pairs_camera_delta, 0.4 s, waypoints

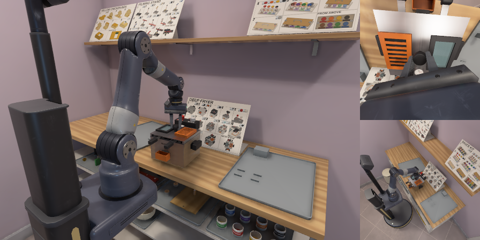R -21 31 1124, 0 95 31, -98 -5 17, 32. Base. Camera 563, 0 -95 -31

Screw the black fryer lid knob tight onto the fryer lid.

position x=+0 y=+1 z=+0 rotation rx=-0.1 ry=+2.3 rz=+0.7 grip=-32 | base forward=+0 left=+0 turn_left=+0.0
